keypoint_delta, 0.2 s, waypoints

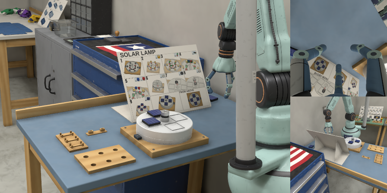R 341 525 1555, 0 100 -1, -72 -1 -69, 71, tips 0 -44 147, 38 22 147, -38 22 146. Base. Camera 655, 1 34 94, 100 -4 0

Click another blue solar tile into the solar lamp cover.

R499500500505500502497500497t500500500i501500500m500501501 B504455499
